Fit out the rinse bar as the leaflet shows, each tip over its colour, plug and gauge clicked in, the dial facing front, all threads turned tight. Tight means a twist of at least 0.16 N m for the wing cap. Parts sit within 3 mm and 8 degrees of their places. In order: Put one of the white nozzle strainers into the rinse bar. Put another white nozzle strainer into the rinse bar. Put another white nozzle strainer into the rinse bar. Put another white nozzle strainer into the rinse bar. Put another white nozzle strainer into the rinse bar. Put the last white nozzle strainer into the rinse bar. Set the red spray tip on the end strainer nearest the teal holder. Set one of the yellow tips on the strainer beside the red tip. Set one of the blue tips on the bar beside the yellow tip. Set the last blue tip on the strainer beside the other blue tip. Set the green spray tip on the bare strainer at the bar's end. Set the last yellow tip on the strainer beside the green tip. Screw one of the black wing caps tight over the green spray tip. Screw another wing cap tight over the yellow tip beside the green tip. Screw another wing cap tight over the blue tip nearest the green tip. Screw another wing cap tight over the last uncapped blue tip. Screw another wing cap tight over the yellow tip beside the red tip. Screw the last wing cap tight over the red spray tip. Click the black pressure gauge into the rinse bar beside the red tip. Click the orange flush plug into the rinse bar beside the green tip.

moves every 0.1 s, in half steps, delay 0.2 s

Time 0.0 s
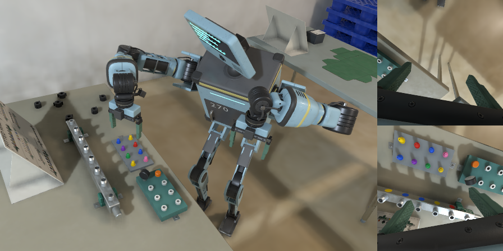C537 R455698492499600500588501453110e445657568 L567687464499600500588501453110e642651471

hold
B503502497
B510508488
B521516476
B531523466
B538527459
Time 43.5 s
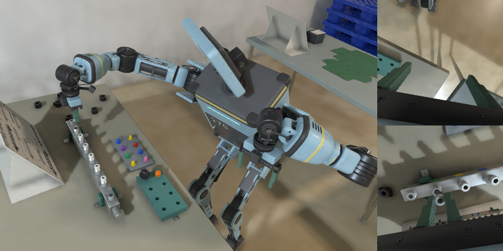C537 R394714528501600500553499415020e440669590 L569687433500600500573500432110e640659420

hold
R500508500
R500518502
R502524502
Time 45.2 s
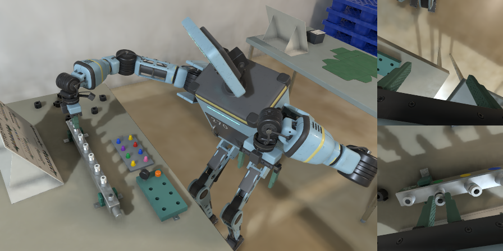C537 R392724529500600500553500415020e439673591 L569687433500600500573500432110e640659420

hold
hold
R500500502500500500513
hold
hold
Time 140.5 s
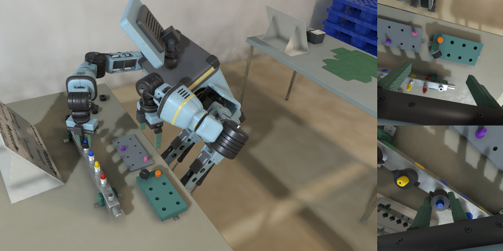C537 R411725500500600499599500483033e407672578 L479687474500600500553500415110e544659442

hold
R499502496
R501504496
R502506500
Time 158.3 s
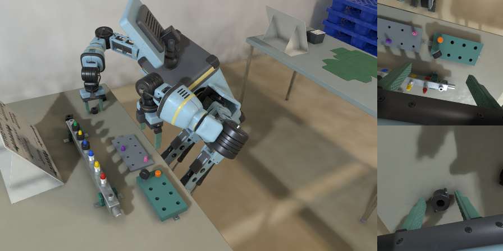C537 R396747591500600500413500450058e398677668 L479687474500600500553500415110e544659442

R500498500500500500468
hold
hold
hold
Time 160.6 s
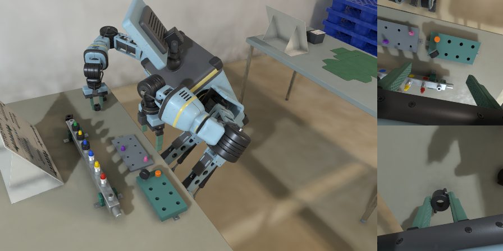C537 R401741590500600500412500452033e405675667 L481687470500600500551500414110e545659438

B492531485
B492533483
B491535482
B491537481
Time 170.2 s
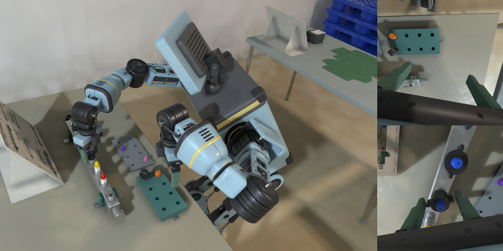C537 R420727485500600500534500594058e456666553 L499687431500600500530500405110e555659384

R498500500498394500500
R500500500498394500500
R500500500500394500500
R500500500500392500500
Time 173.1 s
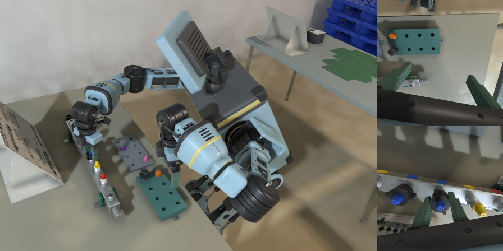C537 R420727485500600500580500440033e454674555 L499687431500600500530500405110e555658384

R502502498502612500500
R502502498500612500500
R502502500500612500500
R502502500502612500500
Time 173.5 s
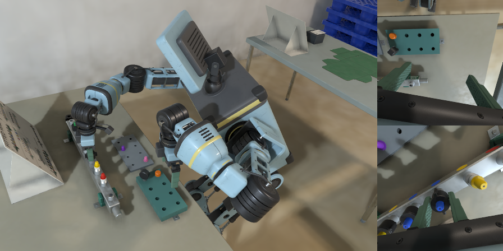C537 R420727485500600500523500403033e454673554 L499687431500600500530500405110e555658384

R502502500502612500500
R502502500500612500500e502490498 Le500500500
R502502500502610498500
R502502500502610498500
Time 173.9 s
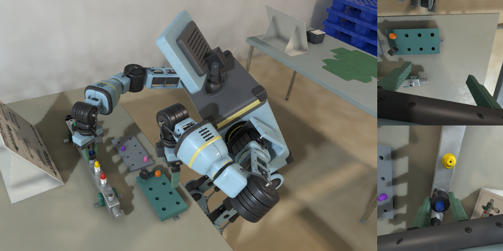C537 R420727485500600500444500417033e454673555 L499687431500600500530500405110e555658384

R502502500502610500500
R502502500502612500500
R502502500502612498500
R502502500502610498500
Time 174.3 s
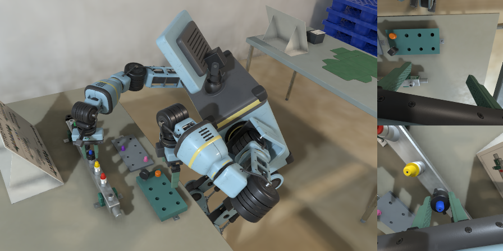C537 R419727485499600500401499484033e454671554 L499687431500600500530500405110e555658384

R502502500502610500500
R502502500502612500500e504486497 Le502500500
R502502500500612498500
R504502499500610498500
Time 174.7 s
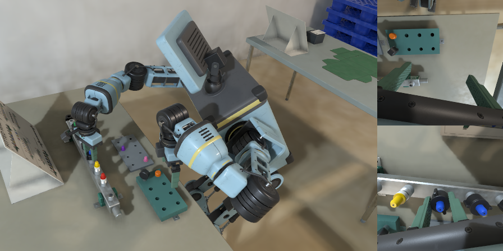C537 R419727485499600500421500562033e454670554 L499687431500600500530500405110e555658384

R504502499502610498500
R504502499502610498500
R504502499502610500500
R504502499502610500500
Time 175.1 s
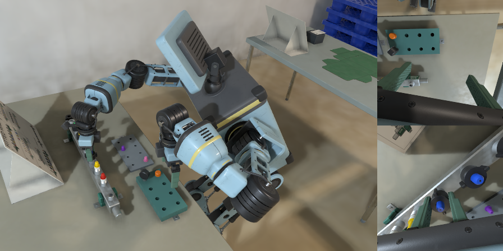C537 R419727485500600500503500600033e455667554 L499687431500600500530500405110e555658384

R504502499502610498500
R504502497502612498500
R504502497502610498500e507488495
R504502497502610498500
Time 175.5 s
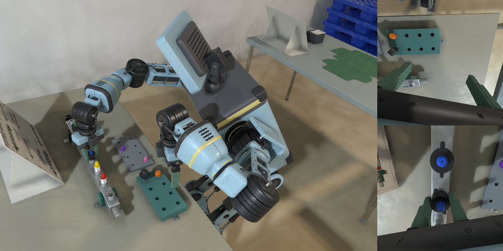C537 R419727485500600500575500566033e455666553 L499687431500600500530500405110e555658384

R504502497502604498500
R504502497502572498500
R502500498502530498525
R502500498500484498500
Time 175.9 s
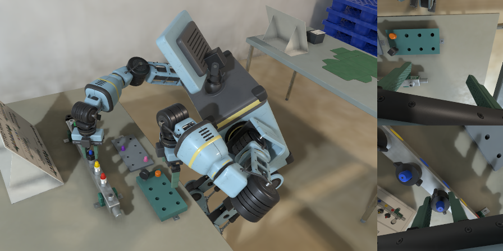C537 R419727485499600500600501495033e456663553 L499687431500600500530500405110e555658384

R502500498500448498500
R500500502500422500500
R500500500498406500500
R500500500498402500500
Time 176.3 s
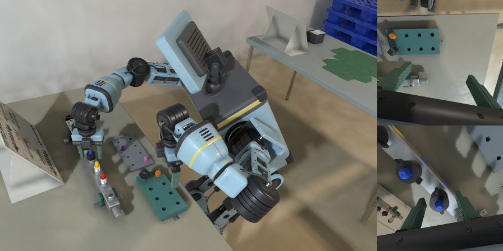C537 R420727484500600500599500514058e457664552 L499687431500600500530500405110e555658384

R500500500500400500500
R500500500500400500500
R498500500498400500500
R498500500498400500500
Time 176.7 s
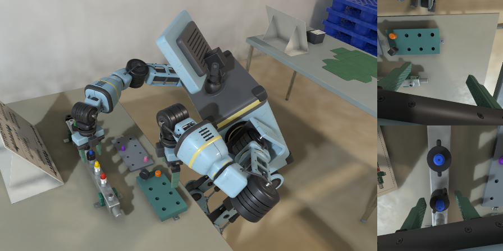C537 R420727485500600500571500571058e456666553 L499687431500600500530500405110e555658384

R500500502500398500500e500500502
R500500500500398500500
R500500500498398500500
R500504500498400500500
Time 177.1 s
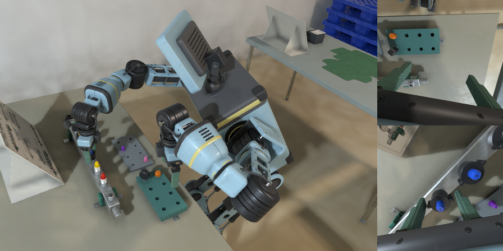C537 R420727485500600500504500600058e455668553 L499687431500600500530500405110e555658384

R500500500498400500500
R500500500500400500500
R500500500500400500500
R500500500498398500500
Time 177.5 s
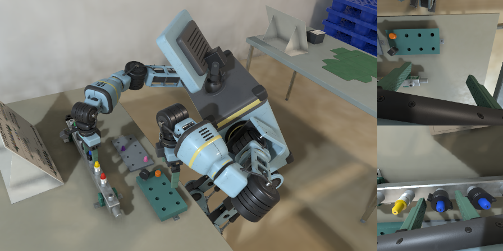C537 R420728485500600500428500569058e455669554 L499687431500600500530500405110e555657384

R500500500498398500500
R500500500500400500500
R500500500500406500469
R500500500498438500500
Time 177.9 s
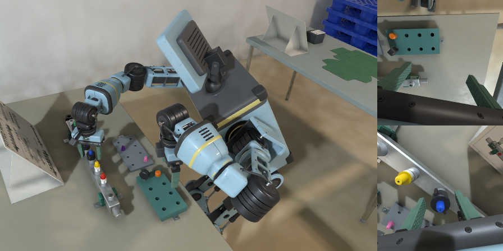C537 R420727485500600500400500510058e454671554 L499687431500600500530500405110e555657384

R500500500500474500500
R500500500500494500500
R502500500
hold
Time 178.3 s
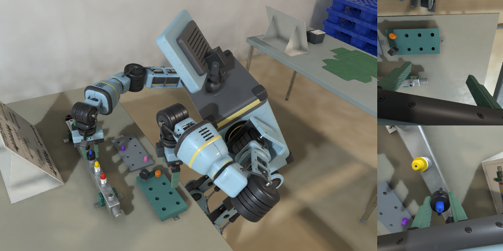C537 R420728485500600500407500464032e454672554 L499687431500600500530500405110e555657384

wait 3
R502500500500542500500
R502500500500584500500
R502500500502602500500e502488498
R502500500502604500500
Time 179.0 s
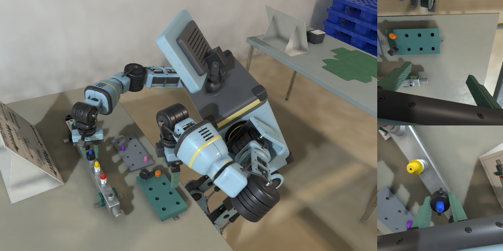C537 R420728485500600500403500474032e454672554 L499687431500600500530500405110e555657384

R502500500502604500500
R502500500502602500500
R502500500502602500500
R502500500502602498500
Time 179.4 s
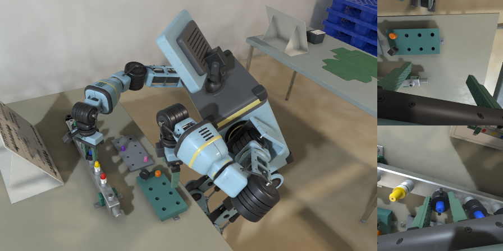C537 R419728485499600500417500556032e454670554 L499687431500600500530500405110e555657384

R502500500502602498500
R504500499502602500500e506486497
R504500499502602498500
R504500499502602498500
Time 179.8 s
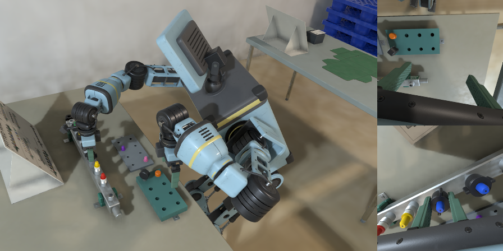C537 R419728485499600500478500598032e455669554 L499687431500600500530500405110e555657384

R504500499502602500500
R504500499502602500500
R504500497502602498500
R504500497502596498500
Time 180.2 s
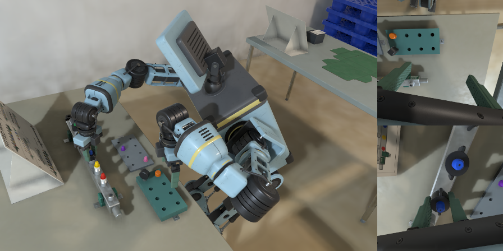C537 R419728485499600500551501586032e455667554 L499687431500600500530500405110e555658384

R502500500502562500500
R499500504502526500504
R499500504
hold
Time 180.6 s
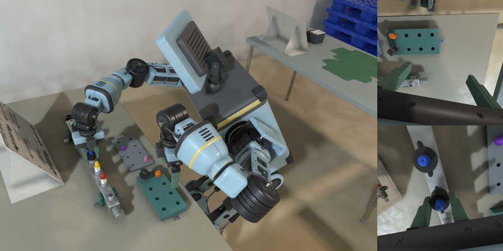C537 R420728484499600500588501548034e456665553 L499687431500600500530500405110e555658384

hold
hold
R501500504500502498525
hold
hold
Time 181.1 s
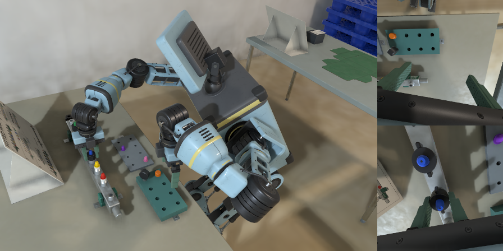C537 R420728484500600500589500546040e456665553 L499687431500600500530500405110e555658384

hold
R498486500500488500500
R498462500500464500500
R498446516500442502500
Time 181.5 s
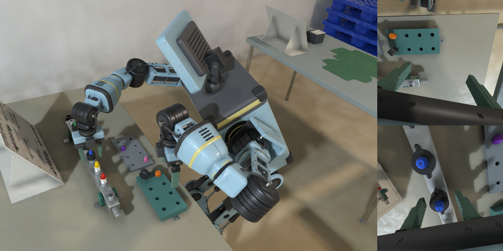C537 R420728485500600500588500547058e456665553 L499687431500600500530500405110e555658384

R496442543500426502500
R490450576500418500500
R485470601500416498500e485474599
R485488615498416498500
